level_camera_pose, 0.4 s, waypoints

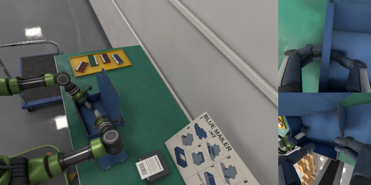R -72 810 434, -20 87 46, 44 50 -75, 46, tips 0 -32 130, 12 32 131, -12 32 131. L -155 903 630, 42 86 28, 50 3 -86, 6, tips 0 13 127, 12 -10 130, -12 -10 129. Base. Camera 913, 12 76 63, 99 -16 0
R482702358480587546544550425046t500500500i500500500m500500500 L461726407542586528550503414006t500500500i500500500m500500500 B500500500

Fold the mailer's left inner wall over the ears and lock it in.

R476702359480587546543550425046t500499500 L455726407544586528550503413000t500496499i500502498m500503499
